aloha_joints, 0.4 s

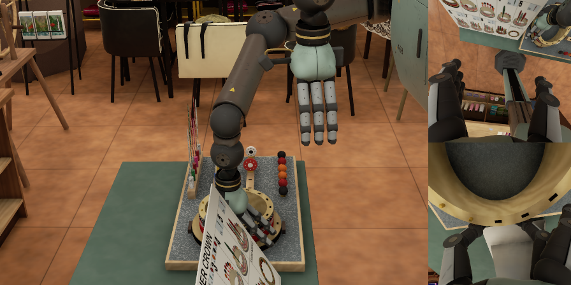R joints 82 1 -117 69 -62 1 -7, 537 10 856, 1 0 -100, -97 22 -1, 42, tips 0 -30 145, 23 102 129, 0 29 146, -23 100 132. L joints 150 44 -121 131 -75 40 -100, 387 216 1258, 0 0 -100, 0 -100 0, 126, tips 0 76 145, 23 -74 147, 0 -74 147, -23 -74 147. Torso joints 849. Base. Camera 589 1218 1727, -2 -89 -45, -100 5 -5
[2.626, 0.776, -2.112, 2.284, -1.301, 0.700, -1.740, 1.00, 0.000, 0.076, 0.145, 0.023, -0.074, 0.147, 0.000, -0.074, 0.147, -0.023, -0.074, 0.147, 1.423, 0.016, -2.035, 1.201, -1.074, 0.010, -0.119, 0.33, 0.000, -0.030, 0.145, 0.023, 0.102, 0.129, 0.000, 0.029, 0.146, -0.023, 0.100, 0.132, 0.849, 0.000, 0.000, 0.000]

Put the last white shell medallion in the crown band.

[2.627, 0.776, -2.112, 2.283, -1.301, 0.701, -1.740, 1.00, 0.000, 0.076, 0.145, 0.023, -0.074, 0.147, 0.000, -0.074, 0.147, -0.023, -0.074, 0.147, 1.522, 0.081, -1.970, 1.345, -1.163, 0.030, -0.071, 0.47, 0.000, -0.039, 0.145, 0.023, 0.102, 0.129, 0.000, 0.038, 0.146, -0.023, 0.103, 0.130, 0.849, 0.000, 0.000, 0.000]
